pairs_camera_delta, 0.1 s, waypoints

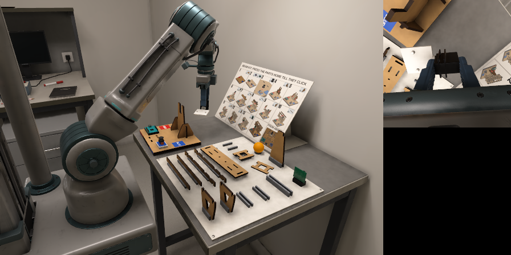R 56 -110 1056, 1 90 43, 29 -41 86, 37. Base. Camera 1370, -1 -90 -43

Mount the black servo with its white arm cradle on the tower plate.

position x=-24 y=-41 z=-25 rotation rx=+0.0 ry=+18.6 rz=+8.7 grip=-10 | base forward=+0 left=+0 turn_left=+0.0
